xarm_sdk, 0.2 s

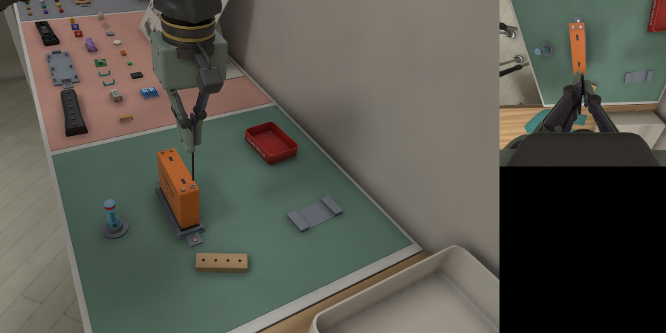R 659 -40 207, 0 -1 -100, 100 -5 0, 2. Base. Camera 499 -463 551, 40 63 -66, 88 -47 9
arm.set_servo_cartesian([659.4, -39.7, 207.4, -179.9, 0.3, 87.3])
arm.set_gripper_position(12)
base.move(0.0, 0.0, 0.0)

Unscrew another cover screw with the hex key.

arm.set_servo_cartesian([662.2, -40.1, 207.4, -180.2, -0.1, 57.8])
arm.set_gripper_position(0)
base.move(-0.2, 0.0, 0.0)
